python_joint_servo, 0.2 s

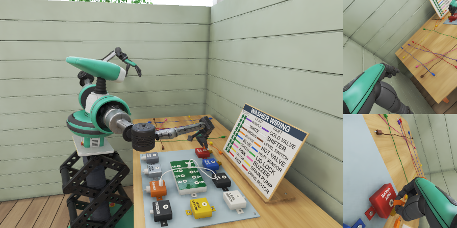R joints 63 87 -56 91 125 -62 -99, 512 -419 62, 43 -5 -90, 11 99 0, 1, tips 11 36 123, 19 58 126, 6 45 63, -10 43 56, -22 42 51. L joints 18 109 29 92 125 -89 -14, 413 389 380, 0 0 -100, -85 52 0, 96, tips 15 12 123, 21 -106 124, 4 -106 125, -13 -107 122, -28 -104 102. Torso joints 205. Base. Camera -182 -1181 594, 50 81 -32, 85 -53 0
right.servo_j([1.105, 1.511, -0.974, 1.597, 2.179, -1.074, -1.720])
right.gripper.move(0.001)
right.move_thumb(0.011, 0.036, 0.123)
right.move_index(0.019, 0.058, 0.126)
right.move_middle(0.006, 0.045, 0.063)
right.move_ring(-0.010, 0.043, 0.056)
right.move_little(-0.022, 0.042, 0.051)
left.servo_j([0.313, 1.904, 0.505, 1.613, 2.187, -1.545, -0.252])
left.gripper.move(0.096)
left.move_thumb(0.015, 0.012, 0.123)
left.move_index(0.021, -0.106, 0.124)
left.move_middle(0.004, -0.106, 0.125)
left.move_ring(-0.013, -0.107, 0.122)
left.move_little(-0.028, -0.104, 0.102)
torso.move(0.205)
base.move(0.000, 0.000, 0.000)

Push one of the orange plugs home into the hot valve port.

right.servo_j([1.101, 1.506, -0.978, 1.588, 2.175, -1.072, -1.727])
right.gripper.move(0.000)
right.move_thumb(0.017, 0.055, 0.116)
right.move_index(0.020, 0.035, 0.116)
right.move_little(-0.021, 0.041, 0.051)
left.servo_j([0.308, 1.910, 0.507, 1.611, 2.191, -1.542, -0.252])
